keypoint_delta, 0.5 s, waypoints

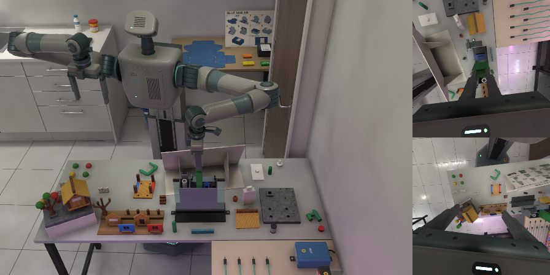R -517 907 1392, 0 100 0, 97 0 -26, 128. L -56 1122 1188, 0 100 1, -1 1 -100, 25. Base. Camera 1491, -1 63 77, 100 2 0

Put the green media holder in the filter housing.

R500500500 L501522498499500524499501476 B500500500
